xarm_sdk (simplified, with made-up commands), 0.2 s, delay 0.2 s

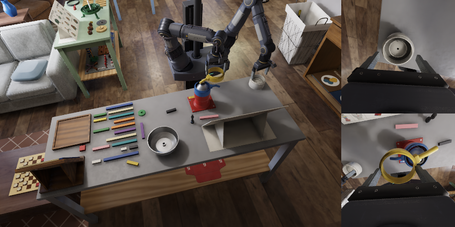R 435 -16 283, 0 0 -100, -7 -100 0, 100. L 363 350 93, 0 0 -100, 17 -99 0, 104. Base. Camera 1367 -423 1151, -62 6 -78, 21 98 -8
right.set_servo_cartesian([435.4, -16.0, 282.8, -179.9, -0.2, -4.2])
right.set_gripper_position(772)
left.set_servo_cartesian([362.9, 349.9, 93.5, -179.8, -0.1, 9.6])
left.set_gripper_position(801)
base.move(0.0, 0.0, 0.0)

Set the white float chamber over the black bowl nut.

right.set_servo_cartesian([433.4, -82.9, 279.9, -180.3, 0.1, -20.0])
right.set_gripper_position(696)
left.set_servo_cartesian([363.1, 350.0, 93.5, -179.8, -0.1, 9.6])
base.move(0.0, 0.1, 0.0)
